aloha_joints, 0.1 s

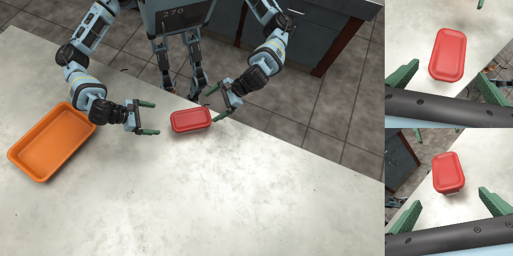R joints 75 54 -44 83 -62 76 113, 552 -271 126, 9 82 -57, 99 -12 -1, 110. L joints 99 17 -71 70 106 -67 -51, 577 -41 137, -7 -71 -70, -99 11 0, 110. Torso joints 436. Camera 1036 -293 1018, -40 15 -90, 33 95 1
[1.723, 0.295, -1.244, 1.230, 1.842, -1.174, -0.886, 1.00, 1.305, 0.947, -0.773, 1.449, -1.089, 1.320, 1.969, 1.00, 0.436]

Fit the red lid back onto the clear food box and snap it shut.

[1.769, 0.324, -1.221, 1.244, 1.874, -1.226, -0.868, 1.00, 1.287, 0.908, -0.795, 1.460, -1.123, 1.269, 1.979, 1.00, 0.436]
